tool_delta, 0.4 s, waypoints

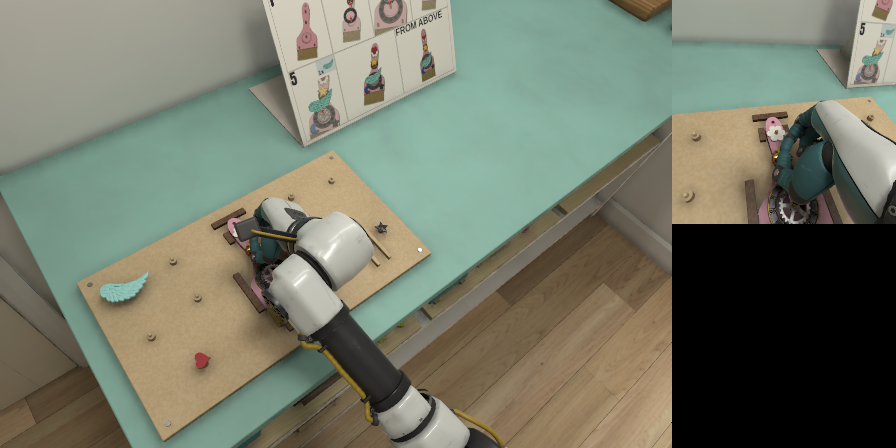R -66 649 384, -46 89 -3, -11 -2 99, 0, tips 18 39 105, 19 51 107, 7 43 65, -10 40 58, -21 40 53. Base. Camera 670, 8 83 55, 100 -10 0

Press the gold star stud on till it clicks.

R520476484503499500500t500506498i501493497m500501497r500501499l500501499 B500501500
